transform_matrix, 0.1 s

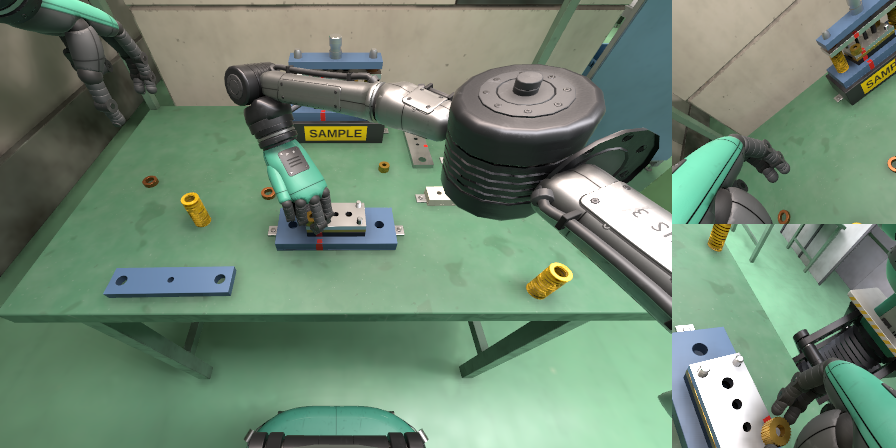R 459 43 77, 1 0 -100, -83 -55 0, 26, tips 15 27 124, 23 68 125, 6 68 126, -10 40 67, -21 39 60. L 517 287 260, -1 0 -100, -100 0 1, 71, tips 15 -4 124, 24 -89 125, 6 -89 125, -10 -40 66, -21 -39 59. Base. Head 0 44. Camera 138 0 460, 62 0 -79, 0 -100 0
right matrix: 0.554 -0.832 0.007 0.459 -0.832 -0.555 -0.002 0.043 0.005 -0.005 -1.000 0.077; gripper: 0.026; thumb: 0.015 0.027 0.124; index: 0.023 0.068 0.125; middle: 0.006 0.068 0.126; ring: -0.010 0.040 0.067; little: -0.021 0.039 0.060
left matrix: 0.002 -1.000 -0.012 0.517 -1.000 -0.002 0.005 0.287 -0.005 0.012 -1.000 0.260; gripper: 0.071; thumb: 0.015 -0.004 0.124; index: 0.024 -0.089 0.125; middle: 0.006 -0.089 0.125; ring: -0.010 -0.040 0.066; little: -0.021 -0.039 0.059
base: 0.000 0.000 0.000
head: 0.001 0.771

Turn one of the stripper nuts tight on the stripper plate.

right matrix: 0.472 -0.881 0.007 0.459 -0.881 -0.472 -0.002 0.043 0.005 -0.005 -1.000 0.077; gripper: 0.017; thumb: 0.015 0.032 0.124; index: 0.023 0.063 0.125; middle: 0.006 0.062 0.126
left matrix: 0.001 -1.000 -0.012 0.517 -1.000 -0.002 0.005 0.287 -0.005 0.012 -1.000 0.260; gripper: 0.070; ring: -0.010 -0.041 0.066; little: -0.022 -0.039 0.059
